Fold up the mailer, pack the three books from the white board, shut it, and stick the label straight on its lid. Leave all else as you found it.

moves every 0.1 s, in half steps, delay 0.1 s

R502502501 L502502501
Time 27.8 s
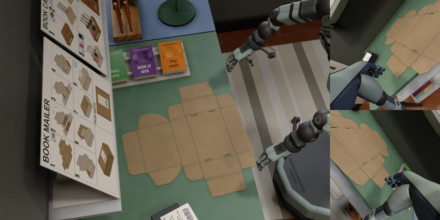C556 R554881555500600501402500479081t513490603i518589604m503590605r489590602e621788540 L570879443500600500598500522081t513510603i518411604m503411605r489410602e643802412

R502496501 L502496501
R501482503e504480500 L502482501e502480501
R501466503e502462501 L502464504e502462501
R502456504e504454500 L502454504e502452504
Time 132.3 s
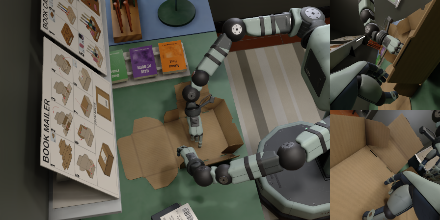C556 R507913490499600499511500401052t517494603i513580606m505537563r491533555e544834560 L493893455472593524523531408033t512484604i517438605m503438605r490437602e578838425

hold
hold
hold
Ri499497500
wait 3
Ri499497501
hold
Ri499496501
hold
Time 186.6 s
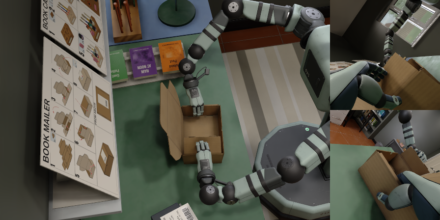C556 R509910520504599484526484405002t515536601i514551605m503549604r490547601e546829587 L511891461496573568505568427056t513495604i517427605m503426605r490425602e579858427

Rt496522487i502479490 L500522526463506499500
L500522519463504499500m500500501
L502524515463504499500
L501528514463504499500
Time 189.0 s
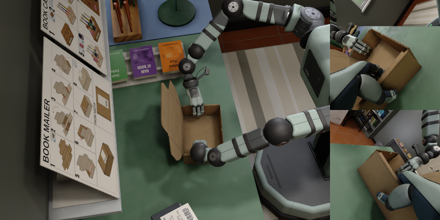C556 R509910520503599484525484405002t515536601i518551605m504549604r490547601e546829587 L509908465500600492500492400033t513480604i518436605m503434605r490432602e570830443

L501498494525500501500t501490498i500508499m500503500r500502499
L502498492528500501500t501489498i500508499m500503500r500502499
L501498491528500501500t501488497i500509499m500503500r500502500
L501500491528500501500t500487497m500504500
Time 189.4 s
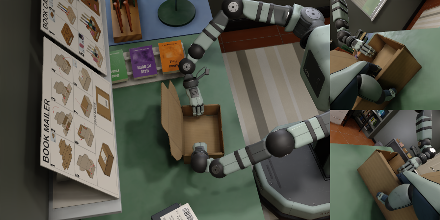C556 R509910520504599484525484405002t516535601i518551605m504549604r490547601e546829587 L509907463500599512500512401024t514476603i518440605m503439604r490435602e572841435

L501500494525500501500t500487497i499510498m500504500r500502500
L503500495519500500500t500487496i499510497m500504499r500503500
L502500497514500499500t500487496i499511497m500504499
L503502499509500501500t501487495i500513496m500505498r500503500
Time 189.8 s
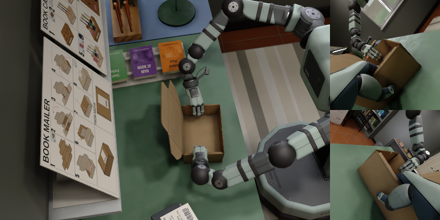C556 R509910520504599484525484405002t516535601i518551605m504549604r490547601e546829587 L509907462500596528500528404015t514470603i517443605m503442604r490438602e574851433

Rt495522488i499476489m500496499r501499500 Lt501487495i500514496m500505499r500503500
Lt501486495i500514496m500505499
Lt501485494i499514496m500505499r500503499
Ri501478489 Lt501483493i499514495m500505498r500503499
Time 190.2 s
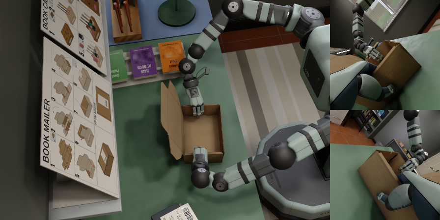C556 R509910520504599484525484405002t515535601i515551605m504550604r490547601e546829587 L509907462500595531500531405012t514469603i518445605m503444604r490441602e574852433

Lt501481492i499515495m501505498
hold
Lt502480491i500515494m500505498r500502500
Lt502479490i500515494m500505499
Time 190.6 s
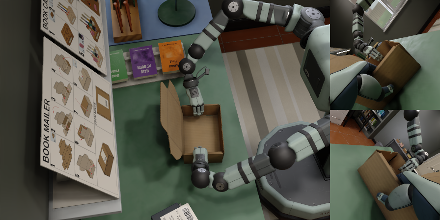C556 R509910520504599484526484405002t515535602i516551605m504549604r491547601e546829587 L509907462500595531500531405008t513468603i517448604m504446603r490443601e574852433

Lt502478490i499515494m500505499r500502500
Lt502477489i498515494r500502500
Lt502476488i499516494m500505499r500502500
Lt503475487m500505498r500502500
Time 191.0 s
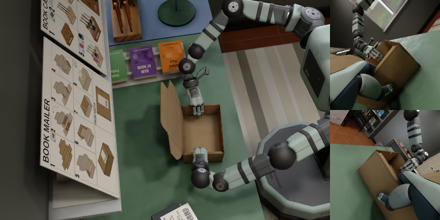C556 R509910520504599484525484405002t515535602i516551605m504549604r491547601e546829587 L509907462500595531500531405005t513467602i517450604m504449603r490446601e574852433

Lt503474487i500516493m500506498r500502500
L502498504
L502496504r500502500
L502496504504500500500
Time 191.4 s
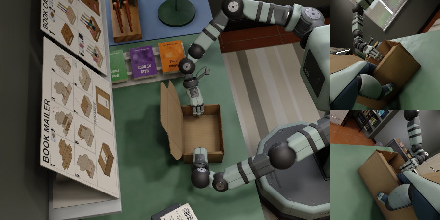C556 R509910520504599484525484405002t515535602i516551605m504549604r491547601e546829587 L509907462500595530500530405004t514467603i520451604m503450604r490448601e574851433

L502496504509500501500
L502496504518502502500r500503499
L502496504523502500500
L503498502528500501500
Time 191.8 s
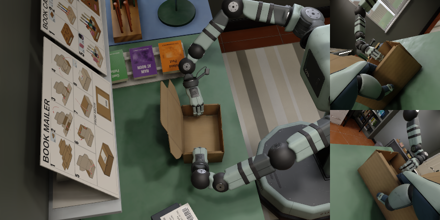C556 R509910520504599484525484405002t515535602i516551605m504549604r491547601e546829587 L509906462500594535500535406005t514468603i519451604m503450604r490449601e574854434

L506496501525500501500
Lt503470484i497513495m500503498r500501500
hold
hold
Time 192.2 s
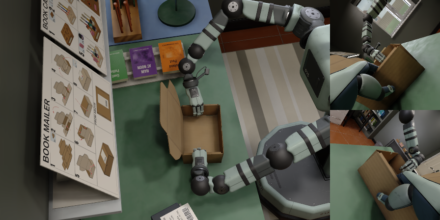C556 R509910520504599484525484405002t515535602i516551605m504549604r491547601e546829587 L508906462500589545500545411007t512471604i517452603m503452603r490450601e574860437

hold
hold
L507506504504500500500
L507516504500500500500
L507522504496502500500t506469484i501512495
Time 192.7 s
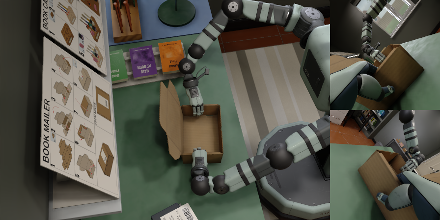C556 R509910520504599484525484405002t515535602i516551605m504549604r491547601e546829587 L508907462499590544500544410007t512471604i516452603m503451603r490450601e574860437

L507530504497500498500
L509536505499500497500
L510542506501500498500t504471484i500515494r500503499
L509546508502500497500
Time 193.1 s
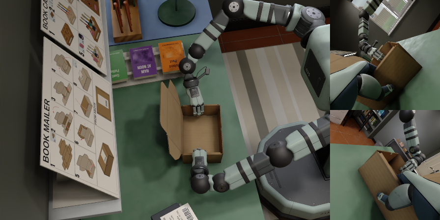C556 R509910520503599484525484405002t515535602i516551605m504549604r491547601e546829587 L508908462499592540500540408005t513468603i517450603m503450603r490449602e574860439

L509550508500500496500e500520512
L508554510498500496500e503510499
L508556510496500495500e504502490
R497506498500500500500 L494506499500500500500e498496499
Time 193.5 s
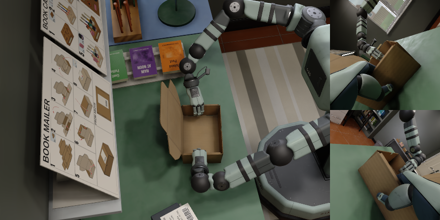C556 R509910520503599484525484405002t515535602i516551605m504549604r491547601e546829586 L508908462498593537499537407005t513467602i516450603m503449603r489448602e573859439

Le499506506
hold
hold
hold
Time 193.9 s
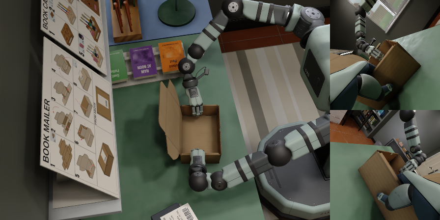C556 R508910520503599484525484404002t515535602i516551605m504549604r491547601e546829587 L506908461498594535499535406005t513466602i516450604m503449604r489448602e573858439

R504504500501512498500 L509506505494500499500
R507502500499526497500 L512504512483500497500
R507502500499534497500 L514502516480500495500
R507500500499530497500t497523487 L517500518480498495500
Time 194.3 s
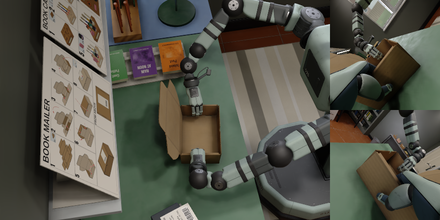C556 R509910520502599483512483402003t514534602i517550604m504549604r491548602e547827591 L507908462499596527499527404004t512466602i516450604m503449604r489448602e573851436

R506500499498512499500 L521500515488494497500
R502502497498496499500t499525486i500481491 L529502511496488500500
R501502494500488500500 L532502508500486500500
R503502495500484500500 L534502509503486499500
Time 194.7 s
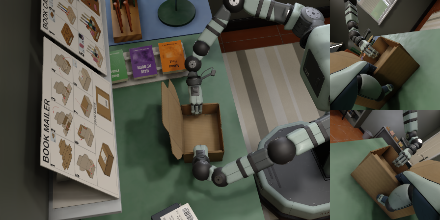C556 R509910521502599483505483402004t512532602i516548604m504549605r490550602e548827592 L511908463499598518506518402004t513467602i516451604m503450603r489449601e574837432

R503502495500484500500t501526486i500483492 L531502510503484499500
R501502494500484500500 L531502510501484498500
R501502494499484502500 L531502510501486498500
R503502495499484502500i497481489 L530502509500486500500
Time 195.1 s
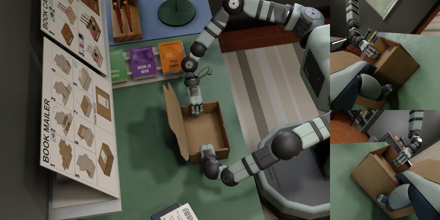C556 R508910521504599484514484402004t513532602i520548604m504549604r491549602e547828590 L516908464497598519515519403004t513467602i516451604m503450603r489450601e575829431

L519502507
Rt502527485i497481490
R503502495498498499500i499483491
hold
